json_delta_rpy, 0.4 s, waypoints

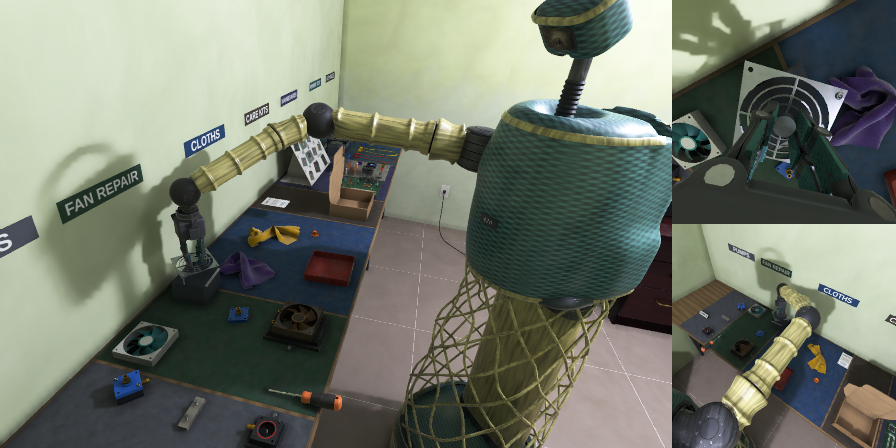R 932 -454 141, 1 0 -100, -98 -21 -1, 25. Base. Camera 941 659 858, -36 -80 -48, -92 38 6

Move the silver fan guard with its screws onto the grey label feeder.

{"arm": {"position": {"x": 0.5, "y": 0.3, "z": -24.7}, "grip": 0.00}}
